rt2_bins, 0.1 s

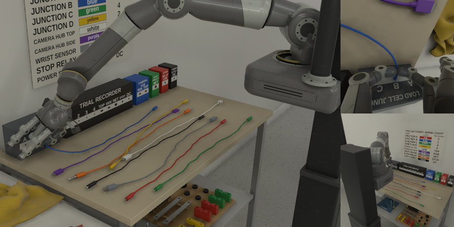R 734 454 46, 40 21 -89, -5 98 21, 0, tips 0 -13 158, 30 112 167, 0 9 159, -30 112 167. Base. Camera -387 1323 761, 52 -76 -40, -82 -58 3

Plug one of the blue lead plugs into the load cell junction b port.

0 125 128 128 128 128 128 255 128 128 128 128 127 128 128 128 128 128 128 128 128 128 128
